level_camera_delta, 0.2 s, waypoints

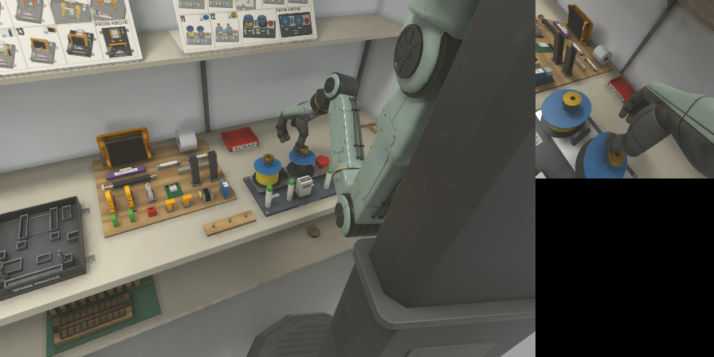R 116 621 883, 0 100 -1, -69 0 72, 42, tips 35 25 148, 31 87 150, 8 86 150, -14 48 80. Base. Camera 747, 4 67 75, 100 -6 0

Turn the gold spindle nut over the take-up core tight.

R524500501501496499495t485506499i500500500r500500500
